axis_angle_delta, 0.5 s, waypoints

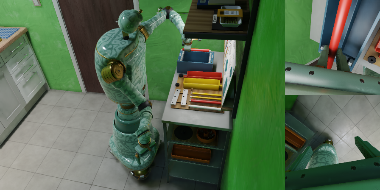R 321 -472 -3, 0 0 -100, -50 -86 0, 110. L 385 431 198, -2 53 -85, 7 -84 -53, 20. Base. Camera 712 -1288 1255, -31 69 -65, 94 33 -10

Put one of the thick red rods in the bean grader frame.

right position: 0.0 0.0 0.0
left position: -0.2 7.8 -4.1; rotation: 0.99 0.11 -0.04 8.0; gripper: 1.0
base: 0.0 0.0 0.0
